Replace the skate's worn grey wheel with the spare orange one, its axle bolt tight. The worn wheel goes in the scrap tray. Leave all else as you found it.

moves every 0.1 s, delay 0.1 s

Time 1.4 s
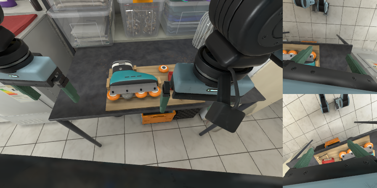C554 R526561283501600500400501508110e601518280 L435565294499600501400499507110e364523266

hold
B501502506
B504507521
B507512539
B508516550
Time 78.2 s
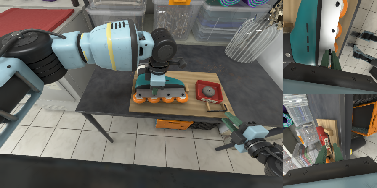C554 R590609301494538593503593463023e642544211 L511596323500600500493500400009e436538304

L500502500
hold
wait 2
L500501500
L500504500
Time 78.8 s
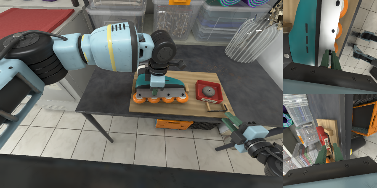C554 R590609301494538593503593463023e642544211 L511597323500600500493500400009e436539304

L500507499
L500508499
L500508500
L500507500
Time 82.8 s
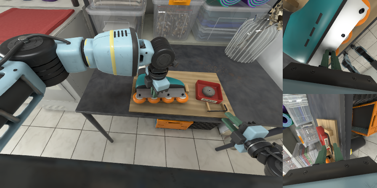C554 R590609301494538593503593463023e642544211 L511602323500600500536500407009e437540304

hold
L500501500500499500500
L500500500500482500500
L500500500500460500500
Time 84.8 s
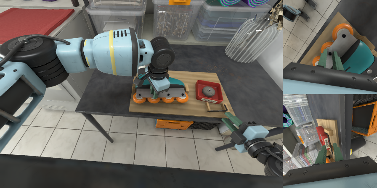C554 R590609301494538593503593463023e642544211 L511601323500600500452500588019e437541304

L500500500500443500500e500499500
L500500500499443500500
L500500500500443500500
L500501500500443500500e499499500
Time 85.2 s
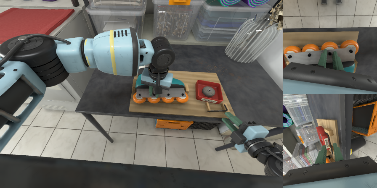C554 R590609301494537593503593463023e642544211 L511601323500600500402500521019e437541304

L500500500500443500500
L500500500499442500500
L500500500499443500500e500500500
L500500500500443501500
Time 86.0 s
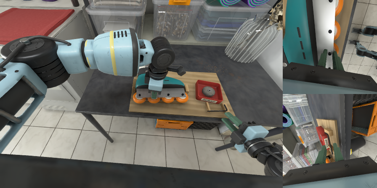C554 R590609301494538593503593463023e642544211 L511602323500600500481500402019e437541304

hold
hold
hold
L500500500500511500500
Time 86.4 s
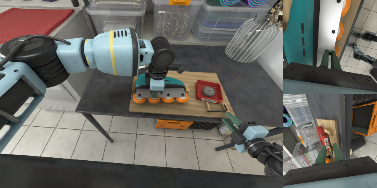C554 R590609301494538593503593463023e642544211 L511602323500600500494500400009e437541304

L500500500500534500500
L500500500500551500500e500498500
L500500500500556499500
L500500500500557499500
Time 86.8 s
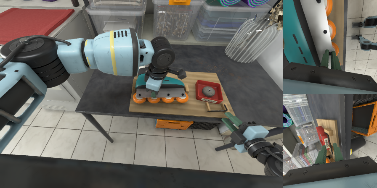C554 R590609301494538592503593463023e642544211 L511601323500600500452500412009e437541304

L500500500501557499500e499499500
L500500500501557500500
L500500500500557500500
L500500500500557500500e500499500
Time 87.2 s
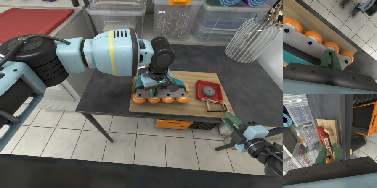C554 R590609301494537593503593463023e642544211 L511602323500600500402500478009e437541304

L500500500500557500500
L500500500500558500500
L500500500500557499500e499499500
L500500500500557499500
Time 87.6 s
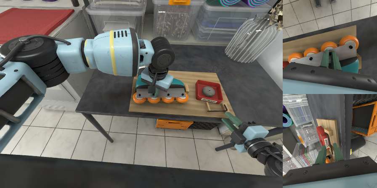C554 R590609301494538593503593463023e642544211 L511602323500600500420500560009e437541304

L500500500500557500500
L500500500500557500500e500499500
L501500500500558500500
L501500500500558500500
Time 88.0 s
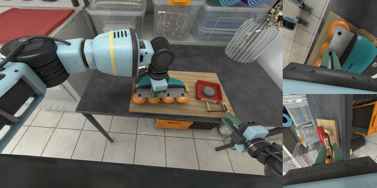C554 R590610301494538592503593463023e642544211 L511602323500600500492500600009e437541304

L501500500500557499500e499499500
L500500500500557499500
L500500500500557499500
L500500499500557500500e500499500
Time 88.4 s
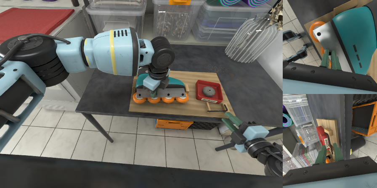C554 R590609301494538592503593463023e642544211 L511601323500600500570500571009e437540304

L500500499500558500500
L500500499500557499500
L500500499500557499500e499498500
L500500499500557500500
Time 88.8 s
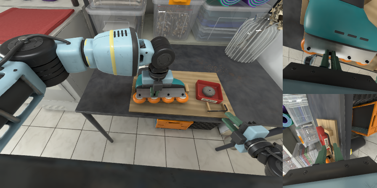C554 R590609301494538592503593463023e642544210 L511601323500600500600500494009e437541304

L500500500500558500500
L500500500500558500500e500500500
L500500500500552499500
L500500500500531500500
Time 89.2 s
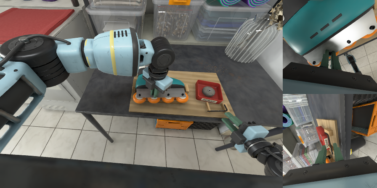C554 R590609301494538592503593463023e642544211 L511602323500600500560500420009e437540304

hold
hold
L500500500500500500510
hold
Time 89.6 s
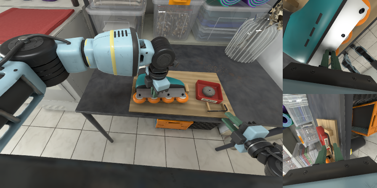C554 R590609301494538593503593463023e642544211 L511602323500600500536500407009e437540304

hold
hold
R500500500500500500490
R500501504500501500500 L500500500500485500500
R499503510500503500500 L500500500500462500500e499498500
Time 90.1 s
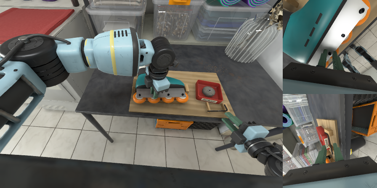C554 R590609301494538593503593463022e642544211 L511602323500600500536500407019e437540304

R498505515500504500500 L500500500500447500500
R498506518500504500500 L500500500500443500500
R499505518500503500500 L500500500499443500500e500499500
R499504513 L500500500499443500500
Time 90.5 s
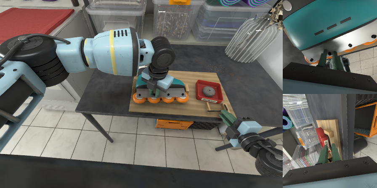C554 R589611306498538593501593462013e641550215 L511601323500600500581500442019e437540304

R500502507 L500500500500443500500
R500498503 L500500499500443501500e501500500
R500495501 L500500500500443501500
L500500500500443500500e500499500
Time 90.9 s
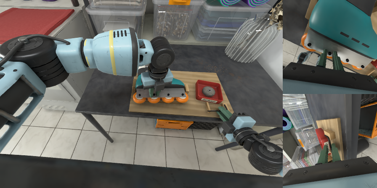C554 R589612311500538593500593462013e640553217 L511601323500600500594500533019e437540304

R500499500500500500487 L500500500500442500500
L500500500500442500500e500499500
L500501500499443500500
L500500500499443500500
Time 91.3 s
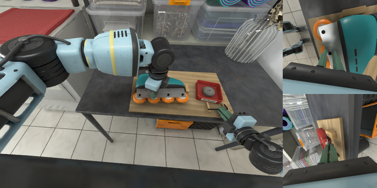C554 R589611311500538593500593462004e640552217 L512602323500600500536500593019e437540304

L500500500500443501500e500499500
L500500500500443501500
L500500500500443500500e500499500
L500500500500442500500
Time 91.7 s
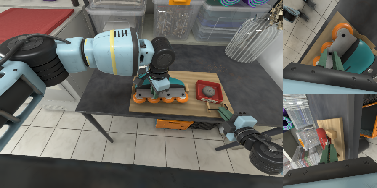C554 R589611311500537593500593463004e640552217 L511601323500600500454500589019e437540304

L500500500499443500500e500499500
L500500500499443500500
L500500500500443500500
L500500500500443500500e499499500
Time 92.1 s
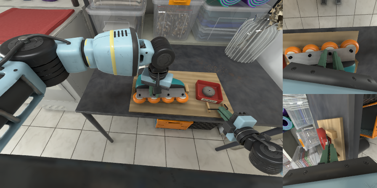C554 R589611311500537593501593463004e640552217 L511602323500600500403500523019e437540304

L500500500500443500500
L500500500500442501500
L500501500499443500500e499500500
L500500500500443500500
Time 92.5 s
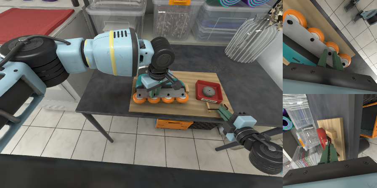C554 R589611311500537593501593463004e640552217 L511602323500600500413500451019e437541304

L499500501500443501500
L500500500500451500500e500500500
L500500500500473500500
L500500500500492500481
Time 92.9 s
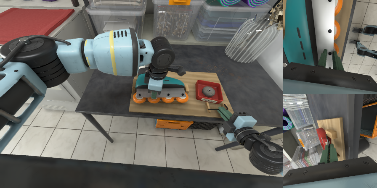C554 R589611311500537593500593463004e640552217 L511602323500600500486500401019e437541304

hold
hold
hold
L500500500500509500500
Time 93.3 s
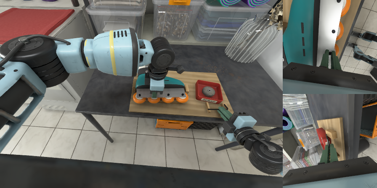C554 R589611311500537593501593463004e640552217 L511602323500600500493500400009e437541304

L500500500500531500500
L500500500500549500500e500499500
L501500500500556500500
L501500500500557500500
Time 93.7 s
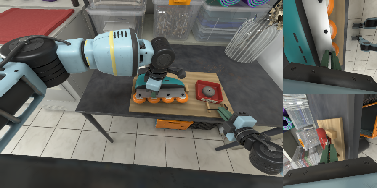C554 R589611311500537593501593463004e640552217 L511602323500600500454500411009e437541304

L500500500500557499500e498499500
L500500500500558499500
L500500500500558500500
L500500500500557500500e501499500
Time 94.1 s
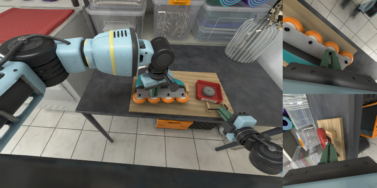C554 R589611311500537593500593463004e640552217 L511602323500600500403500476009e437541304

L500500500500557500500
L500500500500557500500
L500500500500558499500e501499501
L500500500500557499500
